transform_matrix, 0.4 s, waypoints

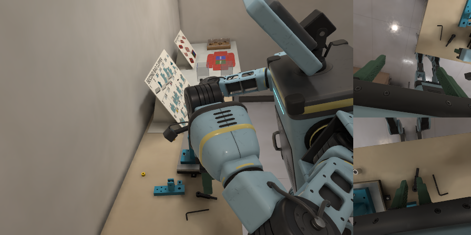R 333 1 126, -14 -1 -99, -10 99 1, 20. L 329 259 382, -2 1 -100, -1 -100 -1, 110. Base. Camera 292 752 851, 18 -84 -52, -98 -14 -11
right matrix: -0.985 -0.104 -0.141 0.333 -0.104 0.995 -0.007 0.001 0.141 0.008 -0.990 0.126; gripper: 0.020
left matrix: 1.000 -0.010 -0.021 0.329 -0.010 -1.000 0.011 0.259 -0.021 -0.011 -1.000 0.382; gripper: 0.110
base: 0.000 0.000 0.000

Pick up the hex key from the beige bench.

right matrix: -0.972 -0.236 -0.002 0.375 -0.236 0.972 -0.002 0.078 0.003 -0.001 -1.000 0.047
left matrix: 1.000 -0.010 -0.020 0.329 -0.010 -1.000 0.010 0.259 -0.020 -0.010 -1.000 0.383
